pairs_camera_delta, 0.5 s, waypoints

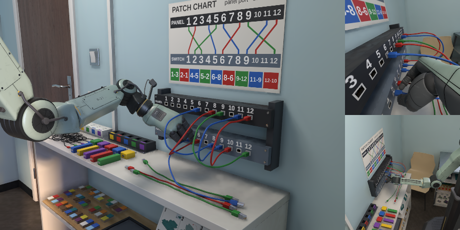R 48 75 1029, 52 61 60, 64 19 -75, 3, tips 14 41 147, 22 72 150, 8 54 75, -14 52 68. Base. Camera 411, 0 -98 -20

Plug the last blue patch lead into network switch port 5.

position x=-70 y=-27 z=-16 rotation rx=-4.9 ry=-10.3 rz=+0.2 grip=+7 thumb thumb_x=+5 thumb_y=-4 thumb_z=+1 index index_x=-1 index_y=+4 index_z=+0 middle middle_x=+0 middle_y=-1 middle_z=+9 ring ring_x=+0 ring_y=-3 ring_z=+10 | base forward=+0 left=+0 turn_left=+0.1
